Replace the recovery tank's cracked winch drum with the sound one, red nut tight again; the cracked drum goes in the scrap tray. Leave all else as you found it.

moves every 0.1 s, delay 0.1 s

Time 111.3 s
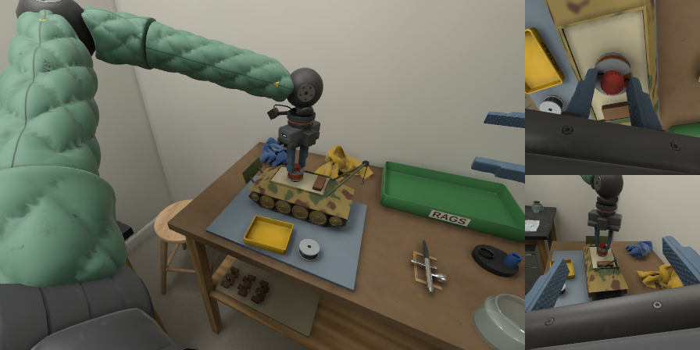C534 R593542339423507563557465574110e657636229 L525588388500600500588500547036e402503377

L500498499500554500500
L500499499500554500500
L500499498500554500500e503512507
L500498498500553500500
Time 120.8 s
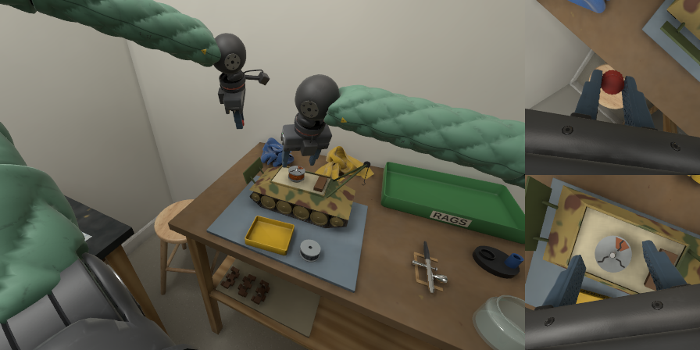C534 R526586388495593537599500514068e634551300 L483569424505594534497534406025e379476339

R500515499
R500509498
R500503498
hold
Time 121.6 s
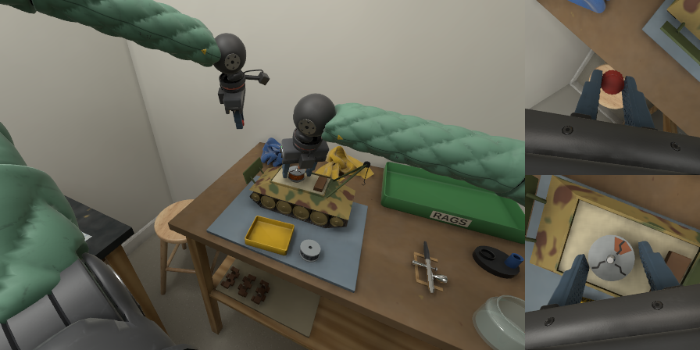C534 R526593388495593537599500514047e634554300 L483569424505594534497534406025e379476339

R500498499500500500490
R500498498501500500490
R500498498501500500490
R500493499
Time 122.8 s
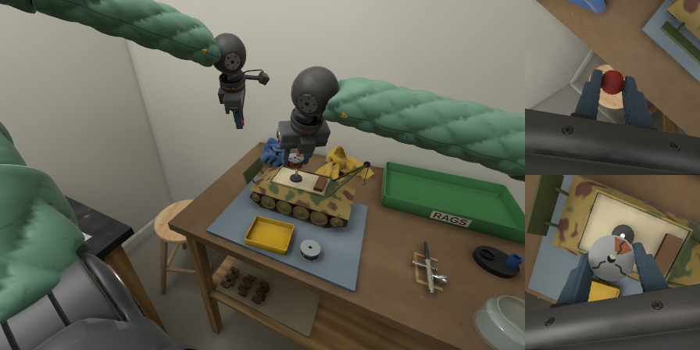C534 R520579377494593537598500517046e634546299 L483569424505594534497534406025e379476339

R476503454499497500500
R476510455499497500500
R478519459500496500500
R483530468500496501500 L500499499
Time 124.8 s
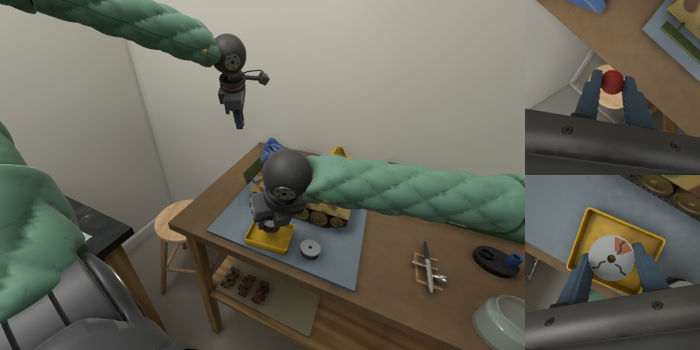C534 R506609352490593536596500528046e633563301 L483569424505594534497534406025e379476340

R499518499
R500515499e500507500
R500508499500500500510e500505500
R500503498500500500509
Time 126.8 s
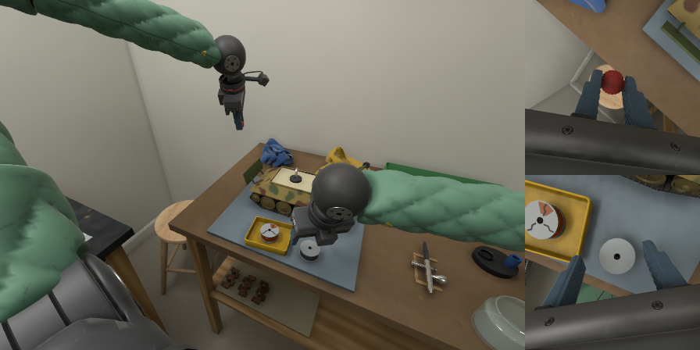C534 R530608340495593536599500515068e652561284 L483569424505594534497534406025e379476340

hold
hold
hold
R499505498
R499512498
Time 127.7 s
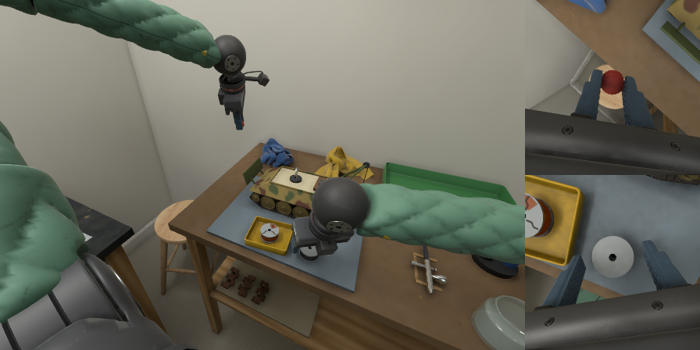C534 R530616340495593535599500515068e653567283 L483569424505594534497534406025e379476340

hold
R500500499
R500499499500500500460
R500499499500500500460
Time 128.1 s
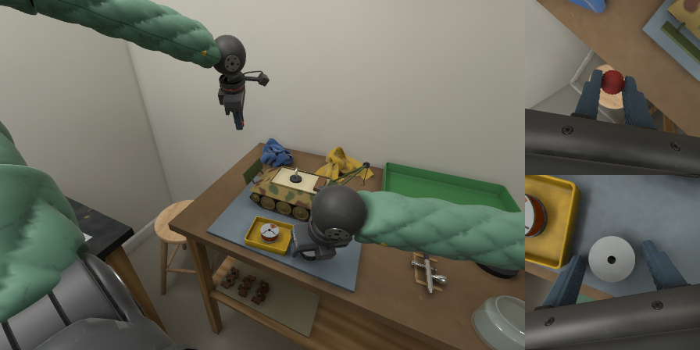C534 R530618340495593535599500515068e653568283 L483569424505594534497534406025e379476340

R500498499501500500460
R500498499501500500460
R501498498500500500490
R501499498500500500490
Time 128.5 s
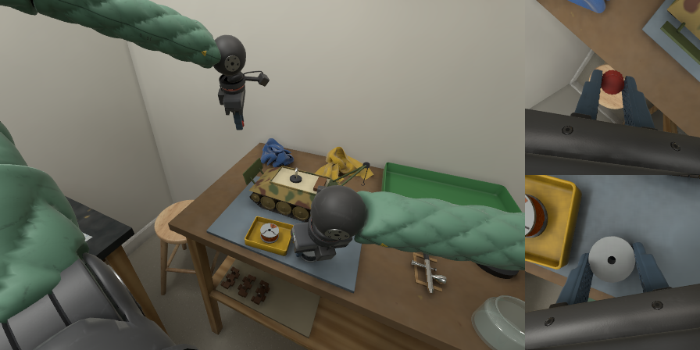C534 R530618340495593536599500515047e653568283 L483569424505594534497534406025e379476340

R500498499500500500490
R500492499
R500483499
R500470500e500480502
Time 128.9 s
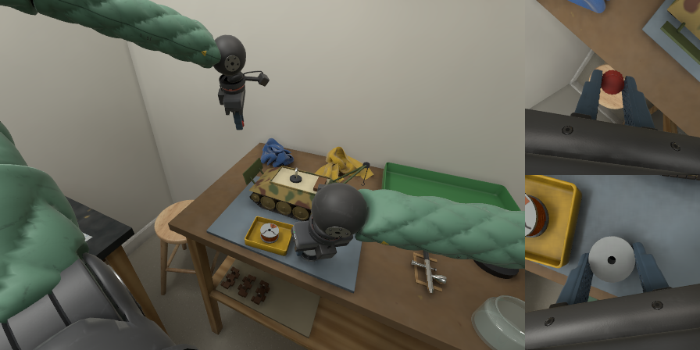C534 R530614340495593536599500515047e653566283 L483569424505594534497534406025e379476340

R499459501
R499453505
R499451512
R499458520500501500500
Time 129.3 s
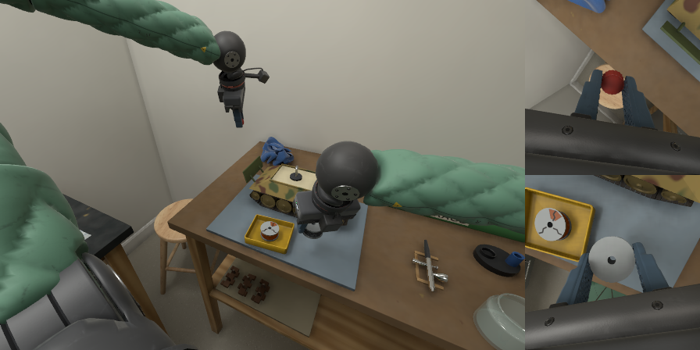C534 R530594343495593536599500515047e652552285 L483568424505594534497534406025e379476340

R498462528
R497469536
R497479541
R497487544
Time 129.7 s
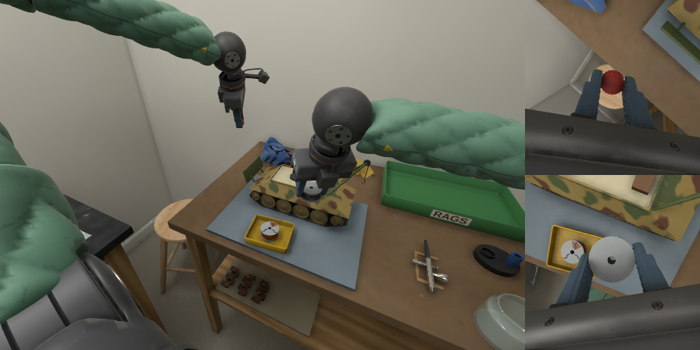C534 R528581359495594535599500514047e646545290 L483568424505594534497534406025e379476339

R497494542
R497498536
R498500529
R499500519
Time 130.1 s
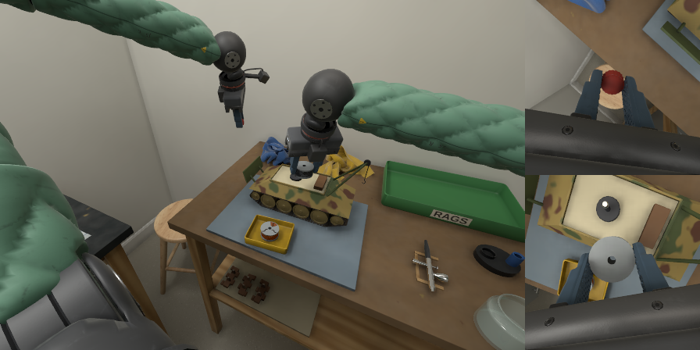C534 R527580375495593535599500514047e639545295 L483568424505594534497534406025e379475339

R499499511
hold
R500499500
hold
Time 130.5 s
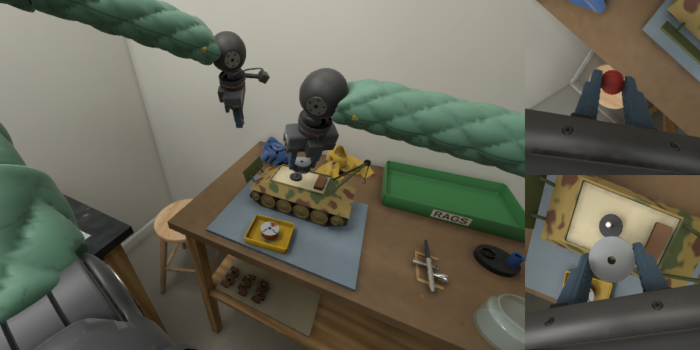C534 R527580379495593536599500514047e638546297 L483568424505594534497534406025e379475339

hold
R499498506
R498499514
R498501518
R498503519
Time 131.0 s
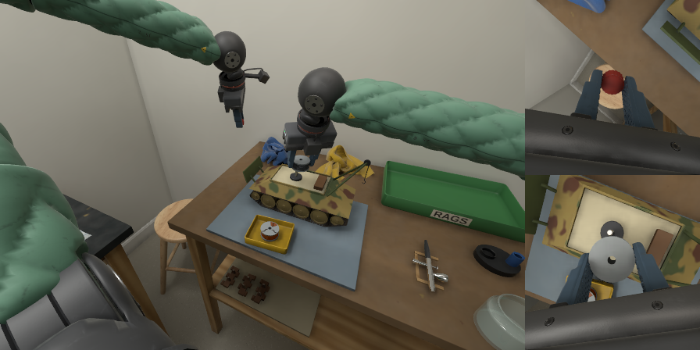C534 R526580383495593535599500514047e635546299 L483568424505594534497534406025e379476339

R498505512
R499507505
R501507500
R501506499
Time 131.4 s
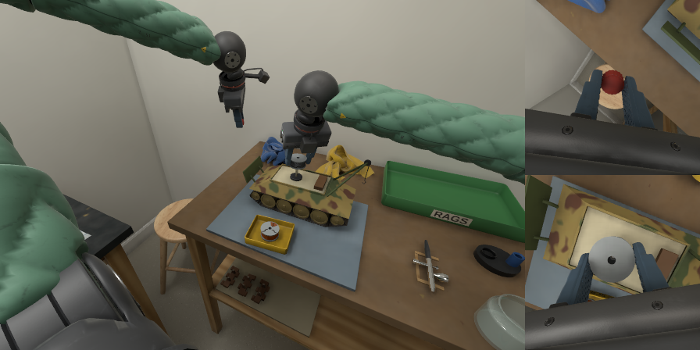C534 R526584388495593536599500514047e634548300 L483568424505594534497534406025e379475339

R500503498
hold
hold
hold
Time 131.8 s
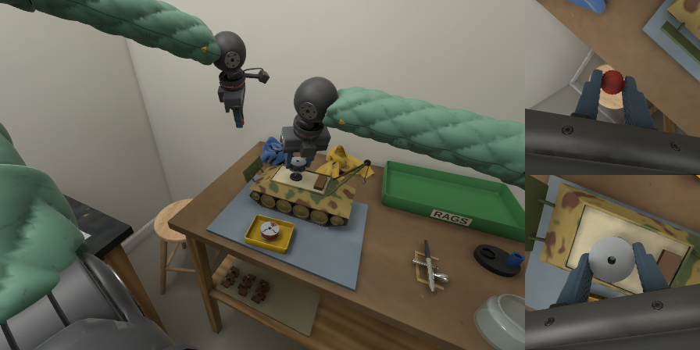C534 R526585388495593536599500514047e634549300 L483568424505594534497534406025e379475339

R501503499
R501508499
R500510499
R500510499
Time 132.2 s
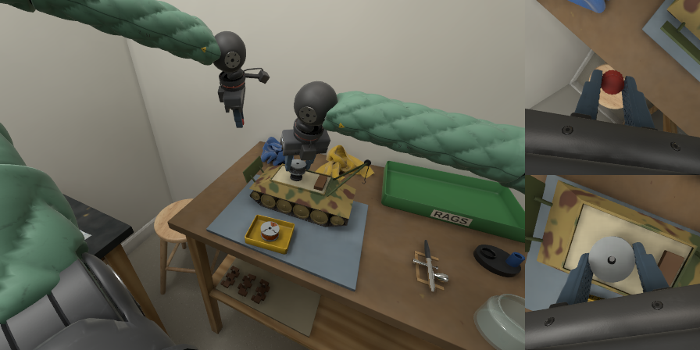C534 R526589388495593536599500514047e634551300 L483568424505594534497534406025e379475339

R500508498
R500505498500500500519
R500502499
hold
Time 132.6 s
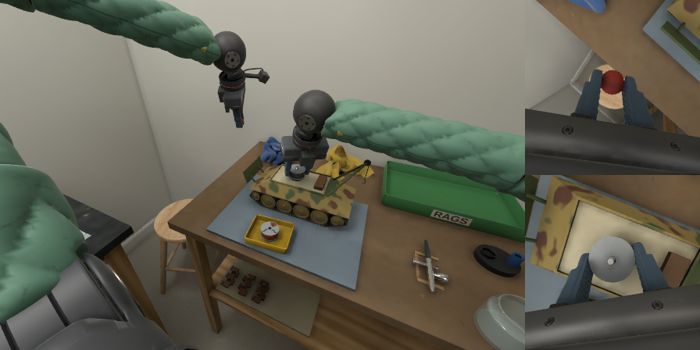C534 R526592388495593536599500514047e634552300 L483568424505594534497534406025e379475339

hold
hold
hold
hold
hold
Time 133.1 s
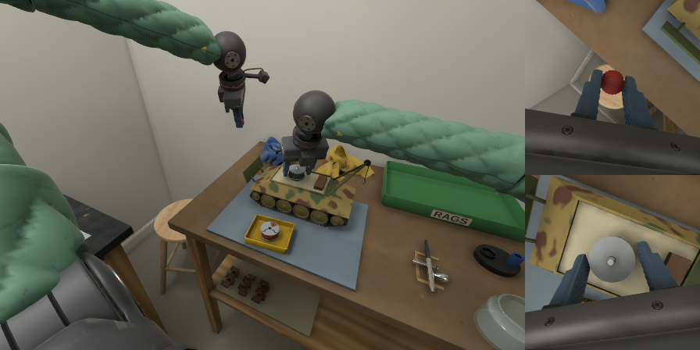C534 R526592388495593535599500514066e634552300 L483568424505594534497534406025e379475339

R500497498
R500490498
R500482498
R500472499500501500500
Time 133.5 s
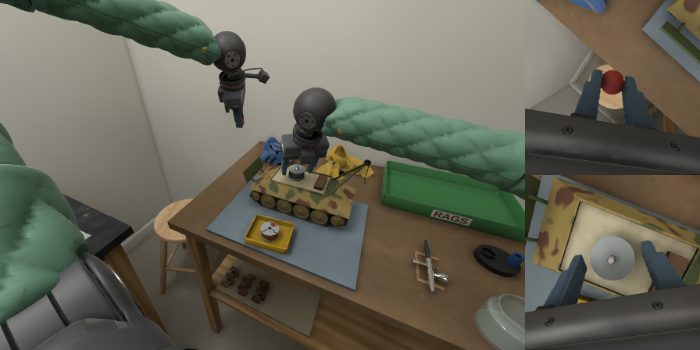C534 R526588388495593535599500514066e634550300 L483568424505594534497534406025e379475339

R501463499500502500500 L501498497
R501454498500503500500 L507497493500501500500
R504450496500505500540 L515497487500502499500
R513452489500506500540 L527497477499502499500
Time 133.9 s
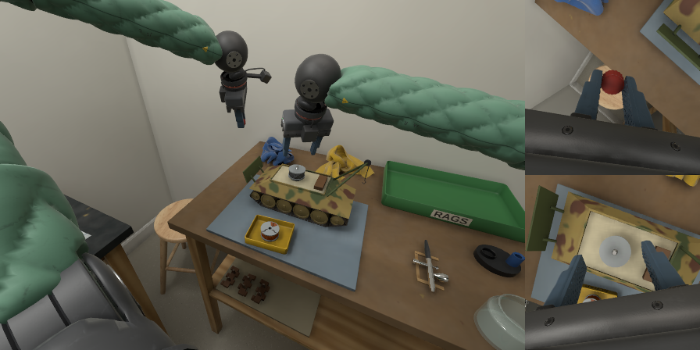C534 R527570387497593536600500509066e632540300 L486567421506594534496534406025e380474339

R523460482499507500540 L537496469499503499500
R534471474499507500538 L544495464499504498500
R540484469500505500500 L544496464498504498500
R541493468500505500500 L540497467496504499500
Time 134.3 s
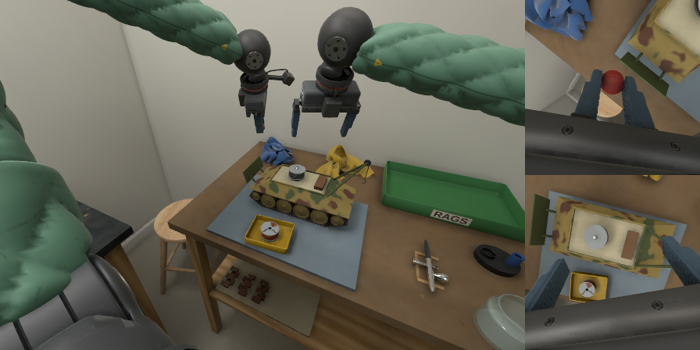C534 R540557378500594535600500500110e643533290 L504566407509594532492532406025e391467342

R541498468499505500500 L536498468493504501500
R541499468499505500500 L533502468489504504500
R542499468500505500500 L532505469487504505500e539499525
R543499467500505500500 L528512473485504506500e538505529
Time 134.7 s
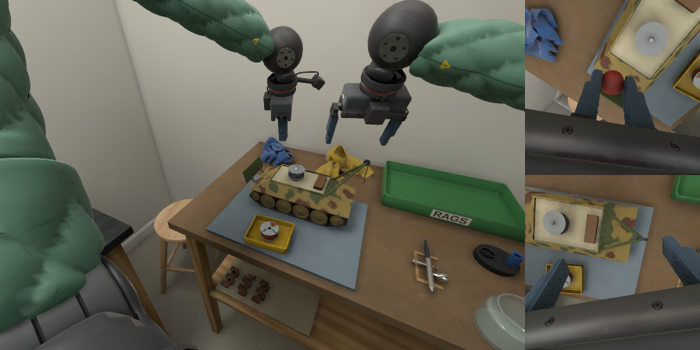C534 R558557364503594535600500492110e657535275 L519568394506598517485518403025e405463348

R541499467499505500500 L521518477486504506500e535509529
R535499472499504500500 L513517485489502504500
R527498478500503500500 L505511491493501502500
R518498484500502499500 L500504496
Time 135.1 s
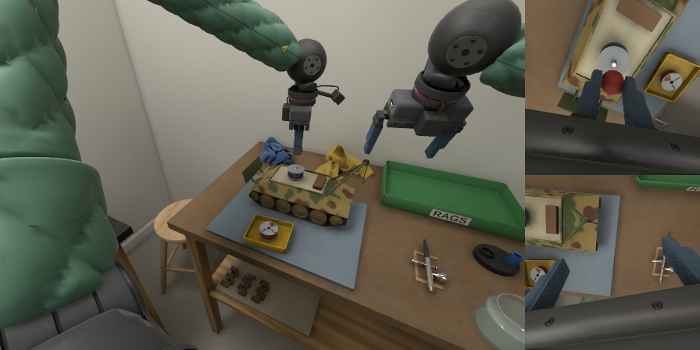C534 R573557353504594534599501486110e667537260 L525575387500600500481500402025e414466356

R511498490
R505498495499501500500
R502499498
R501499499500500500500
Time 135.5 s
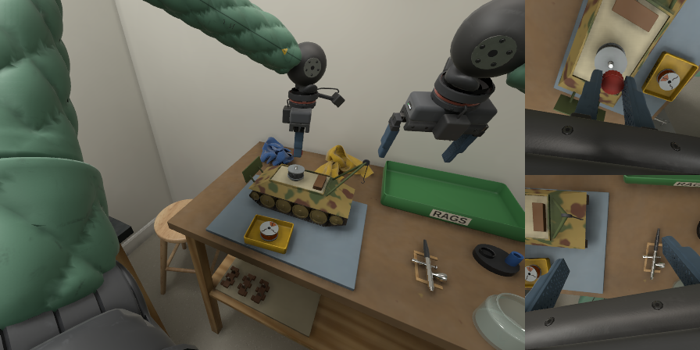C534 R577557351505594534599500484110e669537257 L525575388500600500481500402025e414466356

hold
L500499498
L500505499
L500513500
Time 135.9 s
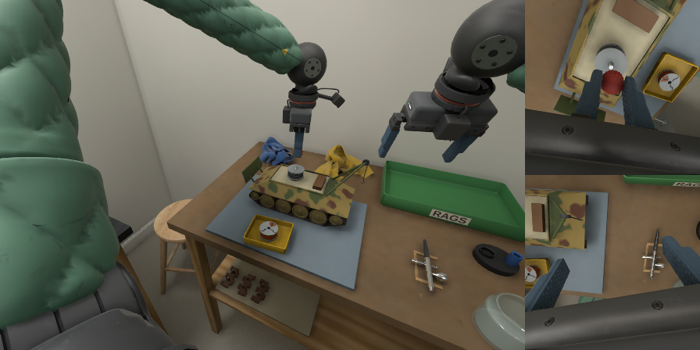C534 R577557351505594534599500484110e669537257 L525576388500600500481500402025e415466357

L501518500
L501519499
L500514498
L499508498
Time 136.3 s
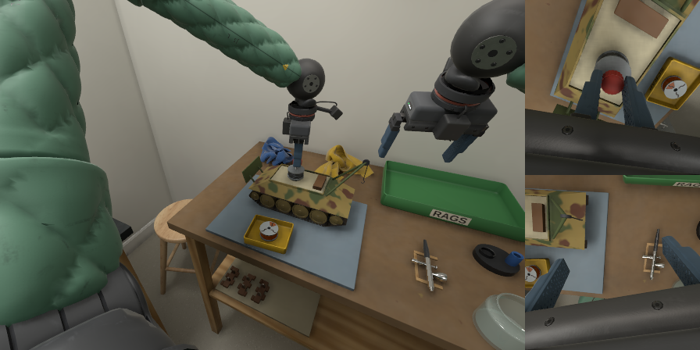C534 R577557351505594534599500484110e669537257 L525585388500600500481500402025e418468359

L500505498e507507509
L500504499500504500500
L500505499500523500500
L501504499500544500500
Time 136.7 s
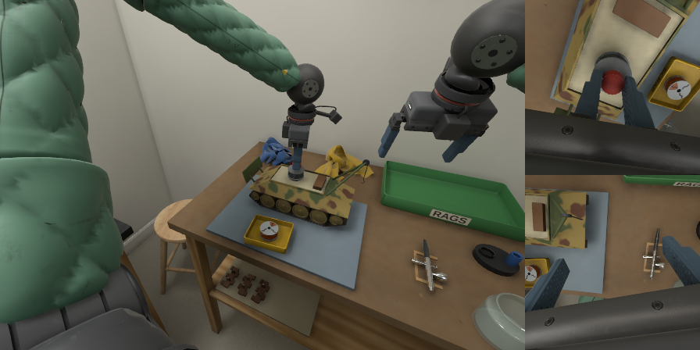C534 R577557351505594534599500484110e669537257 L525587388500600500466500406025e417471362

L501500499500553500500e488531522
L501500499500554500500
L501500499499554500500
L501500499499556500500e493529518
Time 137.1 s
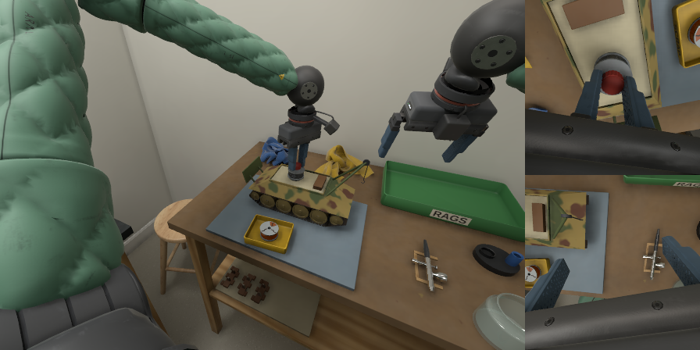C534 R577557351505594534599500484110e670537257 L525587388499600500408499460025e411482368

L501500499500556500500
L501500499500556499500
L502500499500555500500e497523514
L502500499500556500500
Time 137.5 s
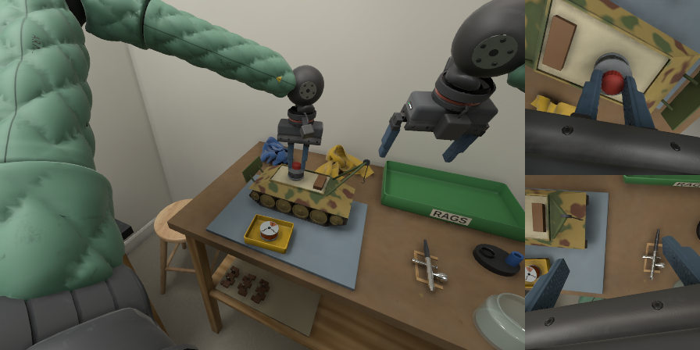C534 R577557351505594534599500484110e670537257 L525587388499600500409499541025e406492373

L502500499499556499500
L502499499499556499500e499519511
L502499499500556499500
L502499499500556499500e500518510
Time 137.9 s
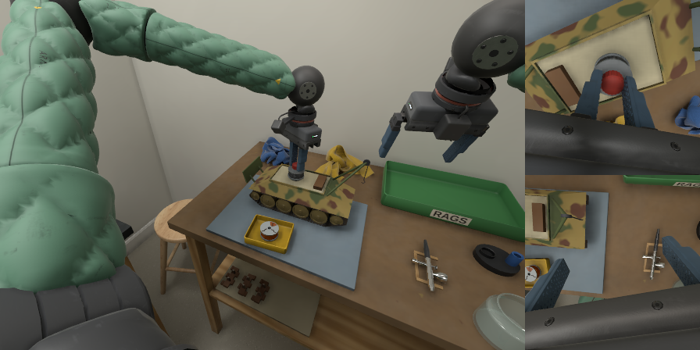C534 R577557351505594534599500484110e670537257 L525587388499600500470500595025e404499376

R500499498 L502499499500556499500
L502499499499556499500e501517508
L502499499499555500500
L502499498500556500500e501515508
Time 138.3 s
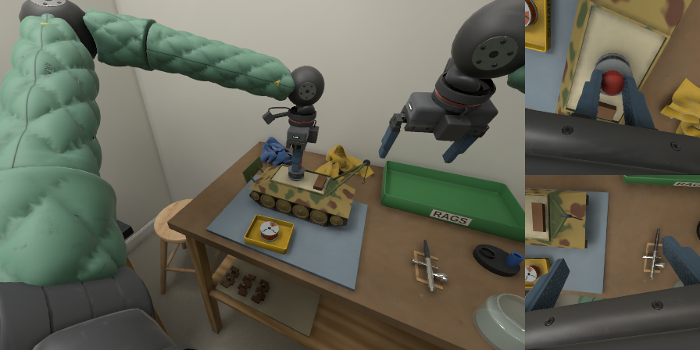C534 R577557350505594534599500484110e670537257 L525586388499600500551500586025e403504378

L502499498500554499500
L502499498499556499500
L501499498499557500500e502513507
L501499498499556500500
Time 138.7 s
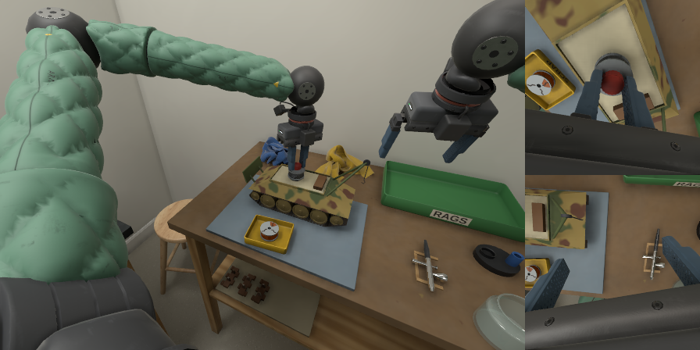C534 R577557350505594534599500484110e670537257 L525587388500600500598500520025e401510380

L501499498499555500500
L501499498500552500500e505511506
L501499498500532500500
hold
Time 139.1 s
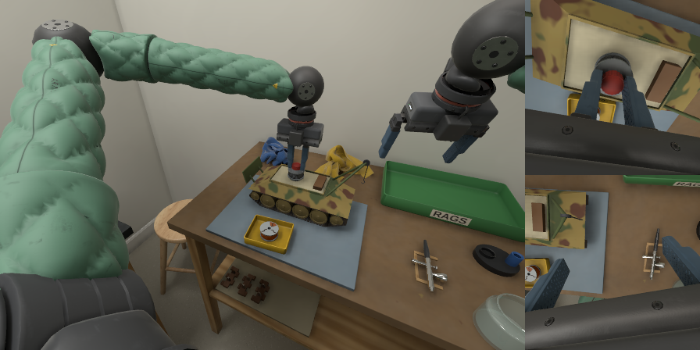C534 R577557350505594534599500484110e670537257 L525587388500600500589500453025e401514381

L501498498500502500500
hold
L501498498500500500511
hold
hold
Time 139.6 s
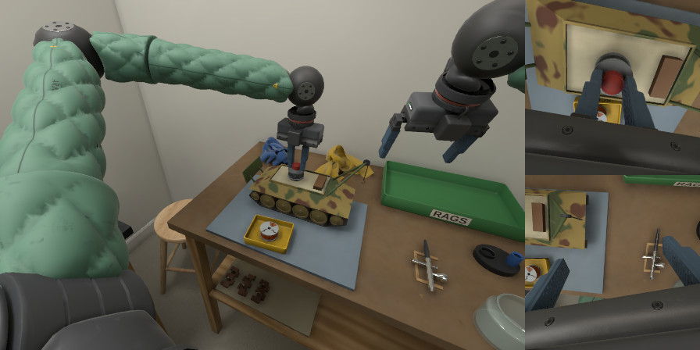C534 R577557350505594534599500484110e670537257 L525587388500600500588500452035e401514381

L500498499
L500498499500496500500
L500498499500477500500
L500498499500456500500e506494500
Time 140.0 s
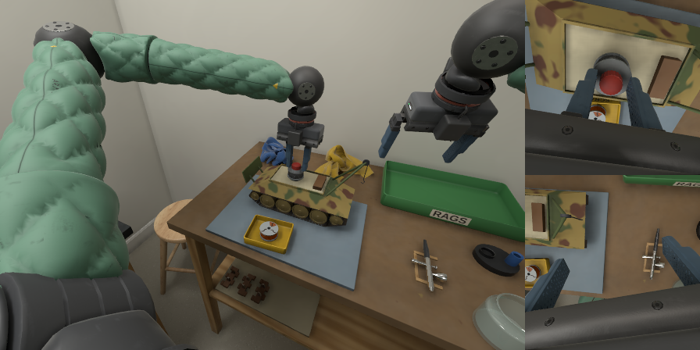C534 R577557350505594534599500484110e669537257 L525587388500600500591500458036e401512381

L500498498500447500500
L500498498500445500500e506492500
L500498499501444500500
L500499499501445500500e507491499
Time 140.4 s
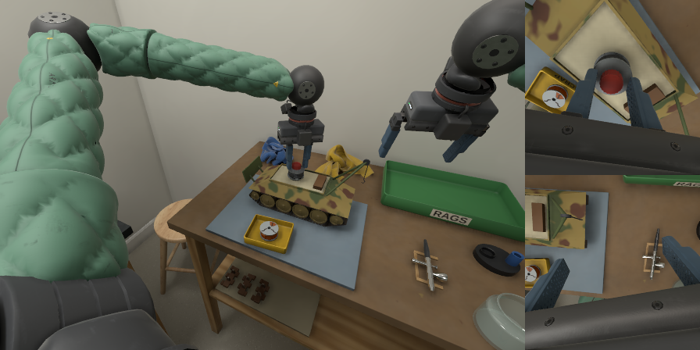C534 R577557350505594534599500484110e669537257 L525587388500600500594500535036e401509379

L500498498500444500500
L500498498500445500500e507491499
L500498499500446500500
L500499499500446500500
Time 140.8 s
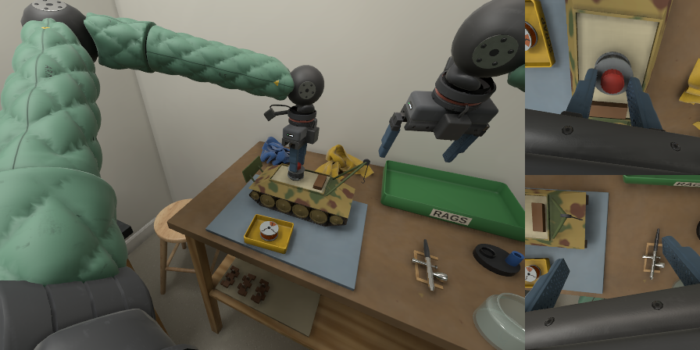C534 R577557350505594534599500484110e669537257 L525587388500600500536500593036e402504378

L500498499501445500500e508488498
L500498498501445500500
L500498498500445500500
L500498499500446500500e510488498
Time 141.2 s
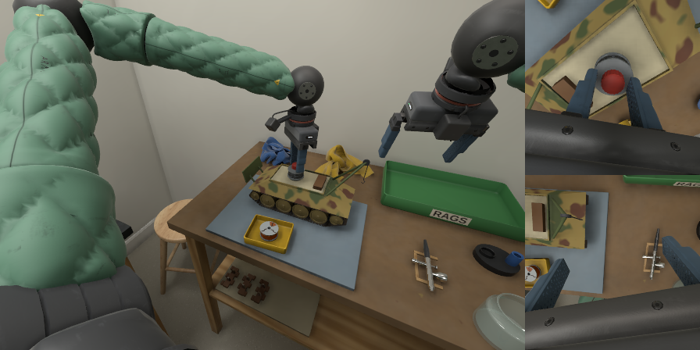C534 R577557350505594534599500484110e669537257 L525587388500600500455500589036e404497375

L500498499500446500500
L500499499500445500500
L500498499501445500500e513482495
L500498498501446500500
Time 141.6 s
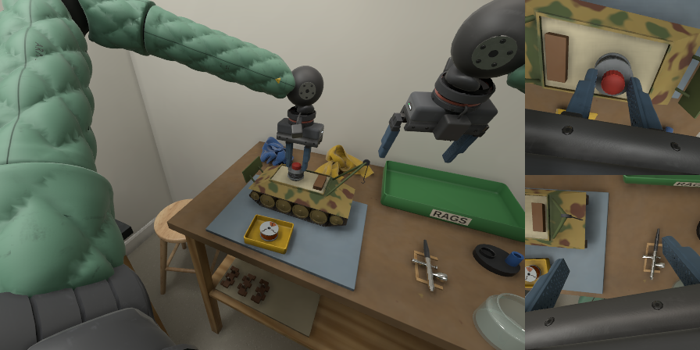C534 R577557350505594534599500484110e669537257 L525587388500600500404500527036e406490372

L500498498500445500500
L500498499500445500500e516480493
L500498499500446500500
L500498499500449500500e518480492
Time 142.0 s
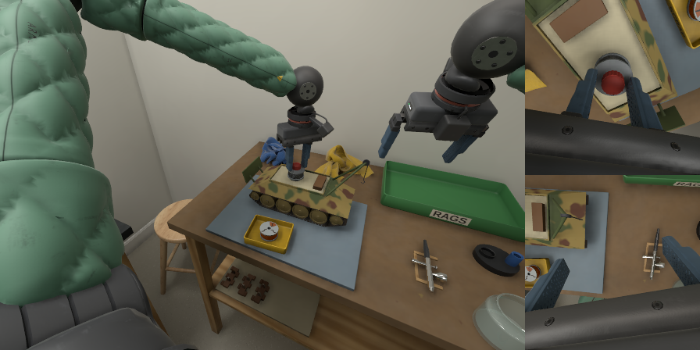C534 R577557350505594534599500484110e669537257 L525587388500600500416500446036e411480367

L500498499500468500500
L500498498500488501500
hold
L500498499500500500464
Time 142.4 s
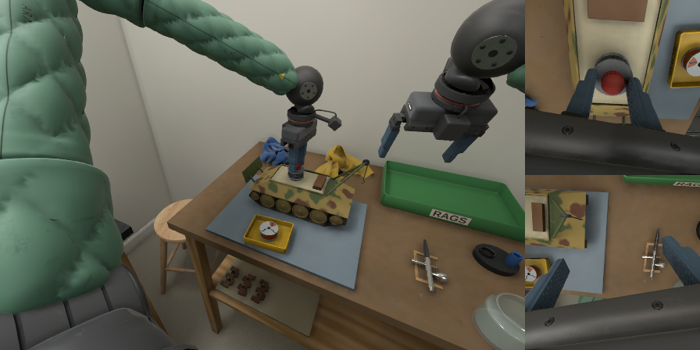C534 R577557350505594534599500484110e669537257 L525587388500600500443500418036e413476365

hold
hold
hold
L500498499500504500500
